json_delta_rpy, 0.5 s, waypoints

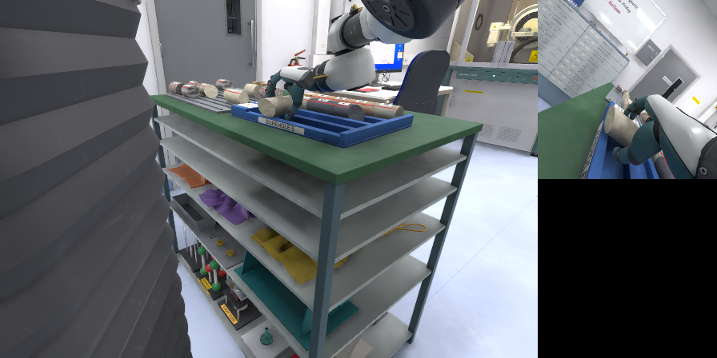R 456 -336 932, 49 35 -80, 58 55 60, 62, tips 15 8 125, 24 85 126, 6 85 126, -10 41 65, -22 40 59. Base. Camera -291 -302 1060, 91 -1 -41, -1 -100 1

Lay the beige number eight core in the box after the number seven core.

{"arm": {"position": {"x": 1.3, "y": 1.9, "z": 1.0}, "rotation": {"roll": -9.2, "pitch": 14.0, "yaw": -2.3}, "grip": 0.65, "thumb": {"thumb_x": 0.0, "thumb_y": 0.3, "thumb_z": 0.0}, "index": {"index_x": 0.0, "index_y": -0.2, "index_z": 0.0}, "middle": {"middle_x": 0.0, "middle_y": 0.2, "middle_z": -0.1}, "ring": {"ring_x": 0.0, "ring_y": -1.0, "ring_z": 0.7}, "little": {"little_x": 1.0, "little_y": -1.0, "little_z": 1.1}}, "base": {"forward": -0.2, "left": 0.1, "turn_left": 0.0}}
